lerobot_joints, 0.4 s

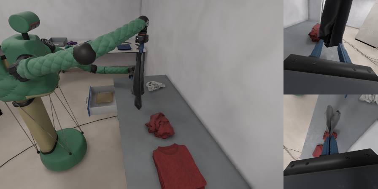R joints 114 30 -96 71 107 -102 90, 921 -181 1427, 0 0 -100, 75 66 0, 2. L joints 46 23 -40 75 122 -62 105, 918 12 1046, 3 -100 -7, -100 -3 0, 45. Torso joints 783. Base. Camera 655 -1283 1814, 21 78 -58, 97 -22 5
{"right_j1.pos": 113.8, "right_j2.pos": 29.7, "right_j3.pos": -95.8, "right_j4.pos": 70.7, "right_j5.pos": 107.0, "right_j6.pos": -102.1, "right_j7.pos": 90.4, "right_grip.pos": 2, "left_j1.pos": 45.9, "left_j2.pos": 23.1, "left_j3.pos": -40.0, "left_j4.pos": 74.9, "left_j5.pos": 121.9, "left_j6.pos": -61.5, "left_j7.pos": 104.6, "left_grip.pos": 41, "t1.pos": 783.3, "forward.pos": 0.0, "left.pos": 0.0, "turn_left.pos": 0.0}

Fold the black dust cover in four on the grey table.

{"right_j1.pos": 113.8, "right_j2.pos": 29.8, "right_j3.pos": -95.8, "right_j4.pos": 70.8, "right_j5.pos": 107.0, "right_j6.pos": -102.1, "right_j7.pos": 90.5, "right_grip.pos": 0, "left_j1.pos": 55.9, "left_j2.pos": 13.8, "left_j3.pos": -41.8, "left_j4.pos": 52.0, "left_j5.pos": 125.4, "left_j6.pos": -81.8, "left_j7.pos": 94.7, "left_grip.pos": 53, "t1.pos": 783.4, "forward.pos": 0.0, "left.pos": 0.0, "turn_left.pos": 0.0}
